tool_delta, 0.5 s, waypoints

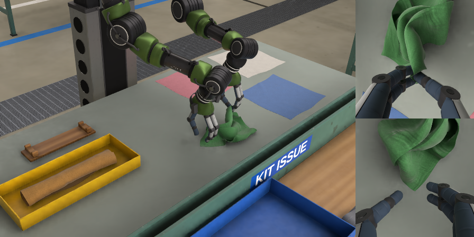R 104 880 1257, 7 99 -7, 72 -11 -69, 41, tips 0 -30 145, 12 29 147, -12 29 147. L 219 852 1402, 17 97 -17, -86 23 46, 0, tips 0 6 146, 12 -5 146, -12 -4 147. Base. Camera 1724, 1 54 84, 100 -2 0

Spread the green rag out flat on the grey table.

R513501515508500500501t500500500i500500500m500500500 L497501498500500500501t500467477i500525485m500528483 B500500500
